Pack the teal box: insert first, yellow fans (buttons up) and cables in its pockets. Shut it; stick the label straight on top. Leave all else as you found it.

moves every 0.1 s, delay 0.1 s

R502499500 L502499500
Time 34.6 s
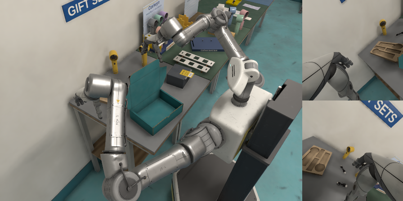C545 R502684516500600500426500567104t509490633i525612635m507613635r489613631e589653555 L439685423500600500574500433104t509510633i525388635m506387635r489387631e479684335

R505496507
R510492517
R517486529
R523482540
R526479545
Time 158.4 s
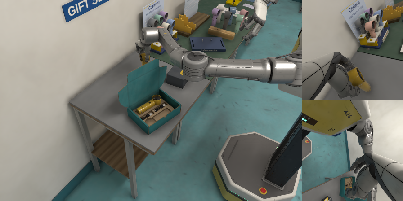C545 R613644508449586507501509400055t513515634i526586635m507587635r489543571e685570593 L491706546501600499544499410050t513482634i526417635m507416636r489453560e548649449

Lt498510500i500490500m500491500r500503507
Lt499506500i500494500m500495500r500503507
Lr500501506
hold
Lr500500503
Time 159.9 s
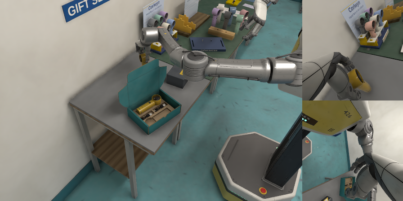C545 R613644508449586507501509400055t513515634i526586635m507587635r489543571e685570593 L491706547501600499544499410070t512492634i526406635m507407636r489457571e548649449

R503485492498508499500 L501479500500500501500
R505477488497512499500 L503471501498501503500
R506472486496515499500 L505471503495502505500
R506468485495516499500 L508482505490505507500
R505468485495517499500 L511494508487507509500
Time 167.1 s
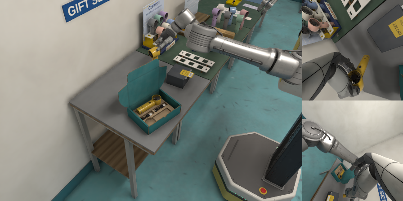C545 R618605489466592520433492426055t513515634i526586635m507587635r489543571e712544558 L511685533436545438524435428045t513481634i526420635m508420636r489453560e553625464

L530467463508492488500t501474494e495474457
L527470459509492486500t501474494
L522474454510493485500t501474494
L517479450511494485500t501474494
L510486447511496484500t501474494
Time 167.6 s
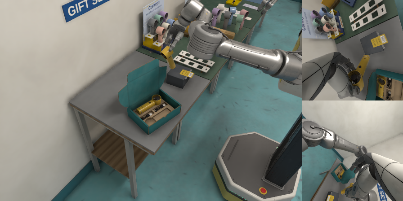C545 R618605489466592520433492426055t513515634i526586635m507587635r489543571e712544558 L526671512456569442519444420045t513481634i526420635m508420636r489453560e550613438

L505492445511498484500t501474494
L499498444510500484500t501474494
L494503444510501484500t501474494e518502433
L490508445511501484500t501474494
L487512447512501484500t501474494
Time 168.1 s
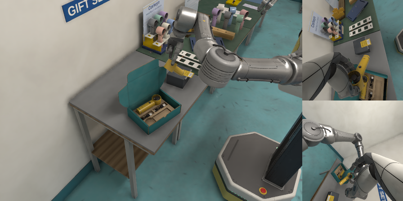C545 R618605489466592520433492426055t513515634i526586635m507587635r489543571e712544558 L526672481482590459503459409045t513481634i526420635m508420636r489453560e558614394

L483517450512501484500t501474494
L481521454511501485500t501474494
L478526459511500485500t501474494
L476529463511500485500t501474494
L473533467511499485500t501474494
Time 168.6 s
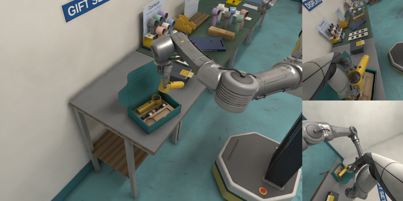C545 R618605489466592520433492426055t513515634i526586635m507587635r489543571e712544558 L517683459506598479494479402045t513481634i526420635m508421636r489453560e564618379

L472537470510499485500t501474494e488522511
L470540474510498486500t501474494
L470539479510498487500t501474494
L476533484508498489500t501474494
L483523490505498493500t501474494
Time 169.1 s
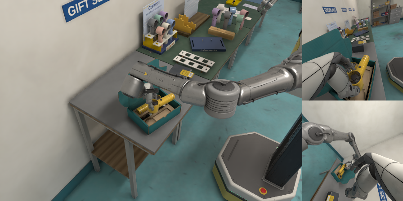C545 R618605489466592520433492426055t513515634i526586635m507587635r489543571e712544558 L503704446532595499493501400045t513481634i526420635m507421636r489453560e558632385

L493511495502499497500t501474494
L499502498t501474494
Lt501474494
Lt501474494
Lt501474494
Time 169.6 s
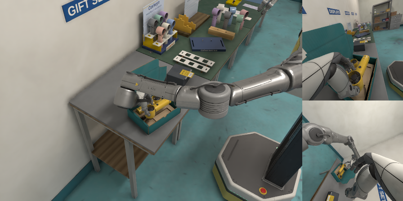C545 R619605489466592520433492426055t513515634i526586635m507587635r489543571e712544558 L499709444536593502495504400045t513481634i526420635m507421636r489453560e555640391

Lt501474494
L502498502t501474494
Lt501474494
Lt501474494
Lt501474494
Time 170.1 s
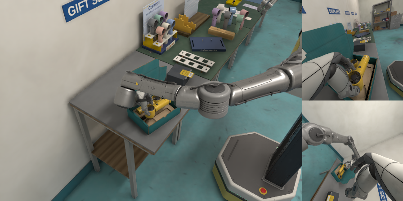C545 R618605489467592520433492426055t513515634i526586635m507587635r489543571e712544558 L499709444536593502495504400045t513481634i526420635m507421636r489453560e555639391

Lt501474494
Lt501474494
L502501501500500499500t501474494
L502507502500500497500t501474494
L502514502500500496500t501474494
L501520502500500497500t501474495
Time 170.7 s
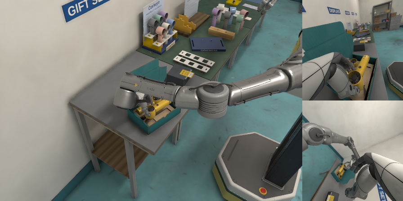C545 R618605489466592520433492426055t513515634i526586635m507587635r489543571e712544558 L500711445539592502495504400045t513481634i526420635m507421636r489453560e554641392

L501522502t501474495e495513514
L502521501t501474494
L502516500499500500500t501474494
L502511500t501474494
L502505501t501474494
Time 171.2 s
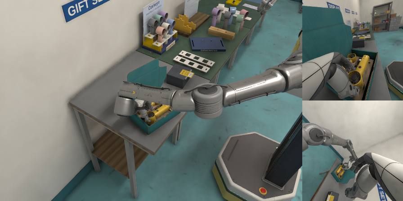C545 R618605489467592520433492426055t513515634i526586635m507587635r489543571e712544558 L500722445541591501495504400045t513482634i526420635m507421636r489453560e552647398

L502501501t501474494
Lt501474494
Lt501474494
Lt501474494
Lt501474494
Lt501474494
L502497500t501474494
Lt501474494
Lt501474494
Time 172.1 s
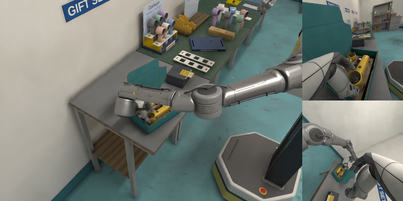C545 R618605489467592520433492426055t513515634i526586635m507587635r489543571e712544558 L500723445541591501495503400045t513482634i526420635m507421636r489453560e552648398

Lt501474494
Lt501474494
Lt501474494
L502499500t501474494
L502500500t501474494
L502501500t501474494
L501501500t500474494
L501502501t500474494
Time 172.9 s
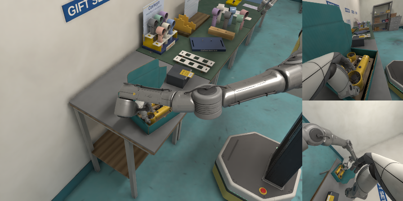C545 R618605489467592520433492426055t513515634i526586635m507587635r489543571e712544558 L500724445541591501495503400045t513482634i526420635m507421636r489453560e552649398

L502503501t500474494
L502503500t500474494
L502502500t500474494
Lt500474494
L502499500t500474494
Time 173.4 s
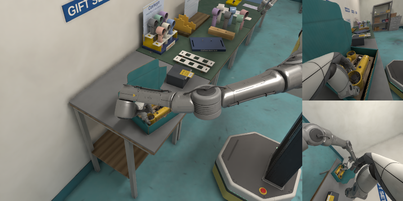C545 R618605489467592520433492426055t513515634i526586635m507587635r489543571e712544558 L500726445541591501495503400045t513482634i526420635m507421636r489453560e552650399

Lt500474494
Lt500474494
Lt500480496i499508498m499511496
Lt500493499i500503500m500504499
Lt500501500i500499500m500499500
hold
Li500499500m500499500
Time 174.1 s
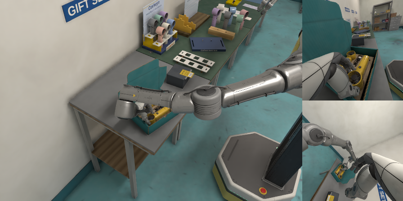C545 R618605489467592520433492426055t513515634i526586635m507587635r489543571e712544558 L500726445541591501495503400047t513483634i526420636m507420636r489453560e552650399

Lt500501500i500499500
Lt500503500i500497500m500497500
Lt499505500i500495500m500493500r500501503
Lm500494500r500503506
Lm499497500r500503507
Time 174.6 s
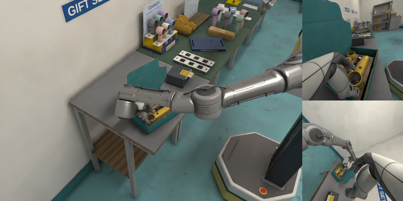C545 R618605489467592520433492426055t513515634i526586635m507587635r489543571e712544558 L500726445541591501495503400056t513486634i526414636m507413636r489455563e552650399

Lr500502507
hold
Lm500501499r500500503
hold
Lr500500501
L501497500t500502499
L501489500
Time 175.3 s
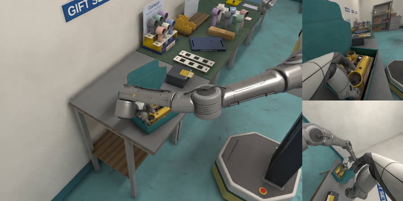C545 R618605489467592520433492426055t513515634i526586635m507587635r489543571e712544558 L500726445541591501495503400057t513486634i526414636m507413635r489457571e552650399

L501478500
L502464500t500499500
L504457500t500498501e502477491
L509464498t500497501e503478488
L513477496
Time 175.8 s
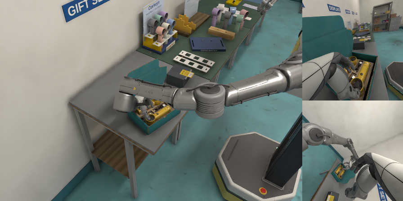C545 R618605489467592520433492426055t513515634i526586635m507587635r489543571e712544558 L500713445541591501495503400057t512487634i526414636m507413635r489457571e553643395

L510489497t500499500
L504496499
hold
hold
hold
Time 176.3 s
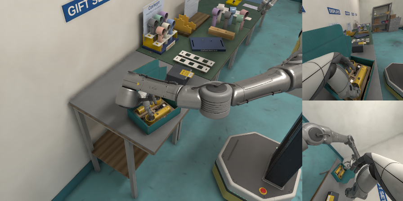C545 R618605489467592520433492426055t513515634i526586635m507587635r489543571e712544558 L503708444541591501495503400056t513485634i526414636m507413635r489457571e555638390

hold
B500502500
B500509500
B500518500
B500528499
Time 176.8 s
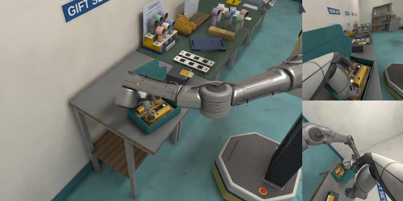C545 R618605489466592520433492426055t513515634i526586635m507587635r489543571e711544557 L503707443541591501495503400056t513485634i526414636m507413635r489457571e555638389

B500536499
B500544500
B500551500
B500556499
B500559499
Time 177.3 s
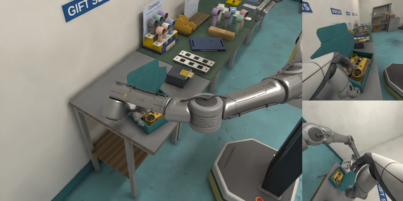C545 R606605471466592520433492426056t513515634i526586635m507587635r489543571e700544540 L491707426541591501495503400056t513485634i526414636m507413635r489457571e543638372

B500560499
B500561499
B500561499
B500558500
B500553500
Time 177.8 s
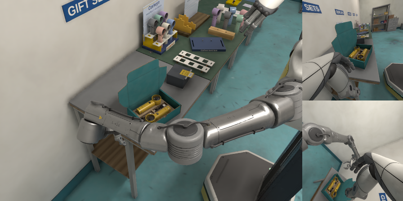C545 R586605442467592521433492426055t513515634i526586635m507587635r489543571e679544508 L471708398541591501494504400056t513485634i526414636m507413635r489457571e521638341

B500547500
B500540499
B500533499
B500524500
B500514500
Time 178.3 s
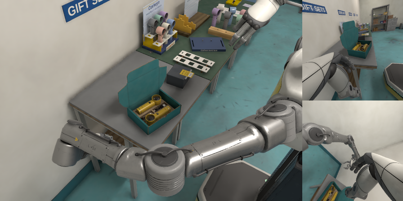C545 R574605424467592521433492427055t513515634i526586635m507587635r489543571e668544492 L458708380541591501494504400056t513485634i526414636m507413635r489457571e510638324

hold
hold
hold
hold
hold
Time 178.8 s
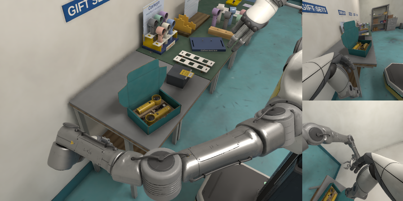C545 R573605423467592520433492427056t513515634i526586635m507587635r489543571e667544490 L458707379541591501494503400056t513485634i526414636m507413635r489457571e509638324

hold
hold
hold
hold
Rt500498500i500502501
